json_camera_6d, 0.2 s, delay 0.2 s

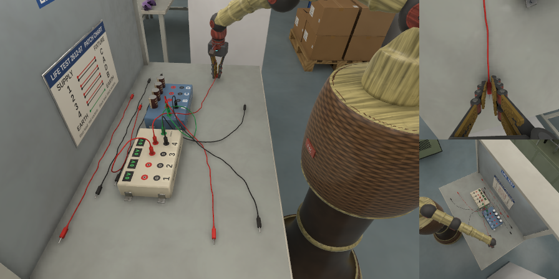R 40 -350 1404, -1 67 74, -94 -26 22, 11. Base. Camera 730, 0 -73 -68
{"arm": {"position": [0.040, -0.350, 1.404], "rotation": [-0.335, 0.698, -0.633, -0.942, -0.256, 0.216], "gripper": 0.011}, "base": [0.000, 0.000, 0.000]}

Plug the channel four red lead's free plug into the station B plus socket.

{"arm": {"position": [0.023, -0.370, 1.336], "rotation": [-0.418, 0.522, -0.743, -0.893, -0.386, 0.231], "gripper": 0.000}, "base": [0.000, 0.000, 0.000]}
